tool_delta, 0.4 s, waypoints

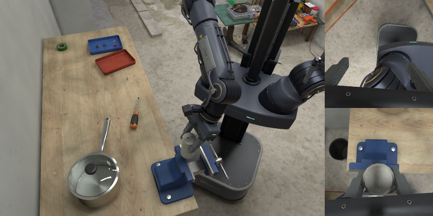R 87 676 431, -39 90 -17, -40 -1 92, 47. L 544 553 579, 0 100 0, -88 0 47, 110. Camera 1691, 0 76 65, 100 0 0

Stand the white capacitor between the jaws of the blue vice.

R477476490501500499490 L500500500500500500500
